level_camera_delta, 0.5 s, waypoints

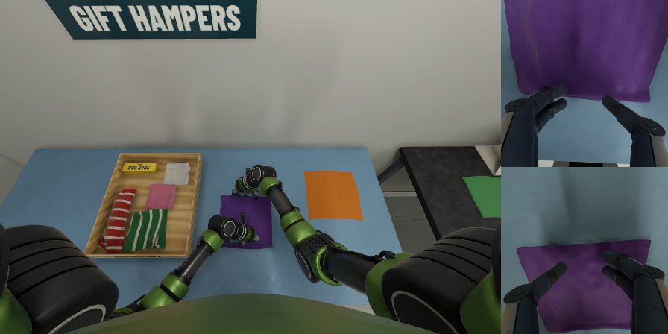R -19 934 374, 1 100 1, 100 -1 -3, 50, tips 0 -34 146, 12 33 147, -12 33 147. L -26 934 172, -1 100 0, 100 1 -3, 49, tips 0 34 146, 12 -32 147, -12 -32 147. Base. Head 0 60. Camera 989, 0 87 49, 100 0 0

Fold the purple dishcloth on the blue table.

R498530496500501500501t500500500m500500500 L498530503500501502501t500500500i500500500m500500500 B500500500 E500500
